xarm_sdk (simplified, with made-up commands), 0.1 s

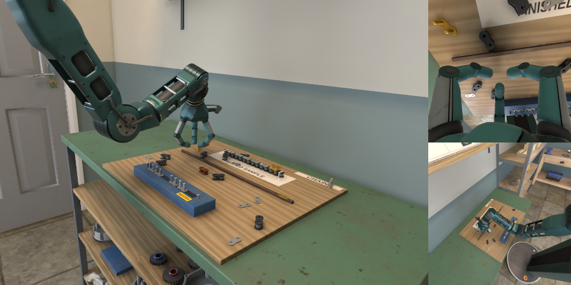R 530 111 65, 0 -1 -100, -59 -81 1, 28, tips 0 -22 136, 20 11 136, -19 11 137. Base. Camera -4 -648 368, 60 74 -30, 78 -62 3
arm.set_servo_cartesian([530.1, 111.2, 65.0, 179.6, 0.0, -36.3])
arm.set_gripper_position(162)
arm.move_thumb(0.0, -22.3, 136.3)
arm.move_index(19.6, 11.3, 136.3)
arm.move_middle(-19.1, 11.0, 136.6)
base.move(0.0, 0.0, 0.0)

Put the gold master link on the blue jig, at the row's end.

arm.set_servo_cartesian([573.1, 157.6, 64.9, 180.2, -0.1, -27.3])
arm.set_gripper_position(160)
arm.move_thumb(0.0, -21.8, 136.3)
arm.move_index(19.8, 11.3, 136.2)
arm.move_middle(-19.0, 11.4, 136.5)
base.move(-0.1, 0.0, 0.0)
